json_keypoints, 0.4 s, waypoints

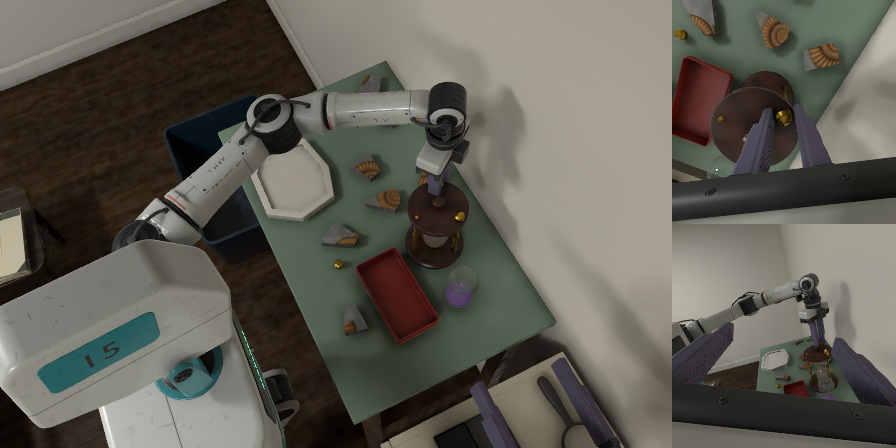R 480 -213 449, 4 100 -7, 92 -7 -38, 128. L 603 234 185, 0 0 -100, 80 60 0, 27. Base. Camera 235 -337 1370, 11 43 -89, 91 -40 -8
{"right": {"points": [475.4, -332.7, 457.2, 412.2, -208.3, 477.2, 548.5, -218.0, 420.4]}, "left": {"points": [602.7, 234.4, 305.2, 621.3, 248.4, 185.2, 583.9, 220.5, 185.2]}, "base": [0.0, 0.0, 0.000]}

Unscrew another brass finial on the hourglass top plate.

{"right": {"points": [475.3, -332.8, 457.1, 412.3, -208.3, 477.1, 548.6, -218.1, 420.3]}, "left": {"points": [602.7, 232.4, 304.6, 625.5, 228.1, 184.5, 579.7, 236.8, 184.6]}, "base": [-0.5, 0.0, 0.000]}
